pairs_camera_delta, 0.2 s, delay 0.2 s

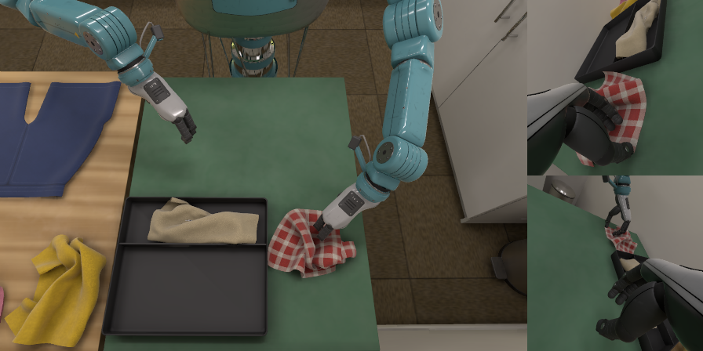R -185 -110 688, -1 38 92, 69 67 -27, 36, tips 15 22 124, 21 72 126, 4 73 125. L 149 103 698, -2 39 92, 73 -63 28, 31, tips 15 -24 124, 21 -69 125, 4 -70 125. Base. Camera 699, 1 -38 -93

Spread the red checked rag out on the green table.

R: position x=+0 y=+0 z=+0 grip=+1 thumb thumb_x=+0 thumb_y=+0 thumb_z=+0 index index_x=+0 index_y=+0 index_z=+0 middle middle_x=+0 middle_y=+0 middle_z=+0 | L: position x=-5 y=+4 z=-1 rotation rx=-0.1 ry=-0.2 rz=+0.1 grip=-31 thumb thumb_x=+3 thumb_y=-27 thumb_z=-8 index index_x=-1 index_y=+19 index_z=-5 middle middle_x=+1 middle_y=+11 middle_z=-3
